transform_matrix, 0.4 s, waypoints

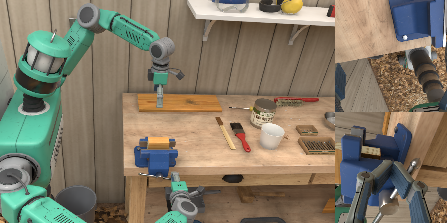R 539 -79 54, -1 99 -12, 0 -12 -99, 0. L 485 157 252, 0 0 -100, 0 -100 0, 116. Base. Camera 315 -1051 964, 15 83 -53, 99 -12 9
right matrix: 1.000 0.001 -0.007 0.539 0.007 -0.120 0.993 -0.079 0.000 -0.993 -0.120 0.054; gripper: 0.000
left matrix: 1.000 -0.003 0.002 0.485 -0.003 -1.000 0.003 0.157 0.002 -0.003 -1.000 0.252; gripper: 0.116
base: 0.000 0.000 0.000

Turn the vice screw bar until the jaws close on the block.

right matrix: 1.000 0.001 0.001 0.478 -0.001 -0.122 0.993 -0.077 0.001 -0.993 -0.122 -0.008
left matrix: 1.000 -0.004 0.002 0.485 -0.004 -1.000 0.003 0.157 0.002 -0.003 -1.000 0.252
base: 0.000 0.000 0.001
